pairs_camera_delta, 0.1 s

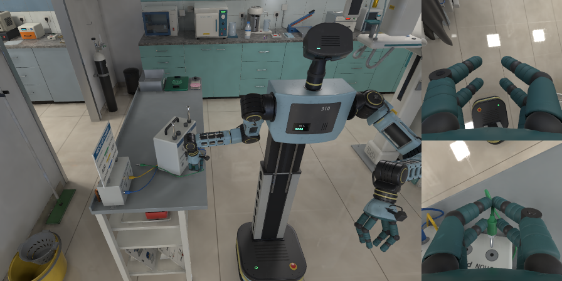R -74 155 1482, 14 68 72, -35 72 -60, 0, tips 18 -6 131, 19 7 131, -19 13 131, -19 -12 131. L 495 311 793, -21 98 5, -98 -21 1, 25, tips 19 21 131, 19 -21 131, -19 -21 131, -19 20 132. Base. Camera 1928, -1 -80 -60

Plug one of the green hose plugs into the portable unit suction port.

R: position x=-10 y=-1 z=+4 thumb thumb_x=+0 thumb_y=+32 thumb_z=-23 index index_x=+0 index_y=-43 index_z=-37 middle middle_x=+0 middle_y=-43 middle_z=-34 ring ring_x=+0 ring_y=+43 ring_z=-35 | L: position x=+0 y=+0 z=+0 rotation rx=-0.1 ry=+0.1 rz=-0.1 ring ring_x=+0 ring_y=+0 ring_z=+0 | base forward=+0 left=+0 turn_left=+0.0
